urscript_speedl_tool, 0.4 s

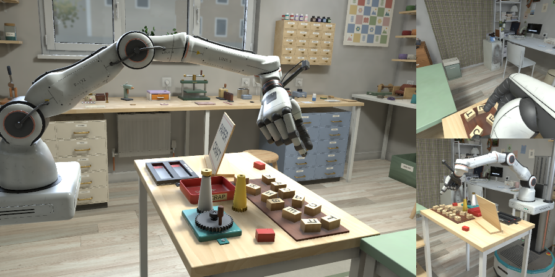R 277 253 966, 51 82 -25, -44 0 -90, 34, tips 22 28 177, 21 105 178, 9 62 105, -14 57 94, -30 56 85. Camera 435, 1 24 97, 100 -3 0

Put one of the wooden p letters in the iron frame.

speedl(in_tool([-0.052, 0.001, 0.075, 0.00, 0.00, 0.00]), a=5)
rq_move(191)
set_thumb([0.000, 0.000, 0.000])
set_index([0.000, 0.000, 0.000])
set_middle([0.000, 0.000, 0.000])
set_ring([0.000, 0.000, 0.000])
set_little([0.000, 0.000, 0.000])
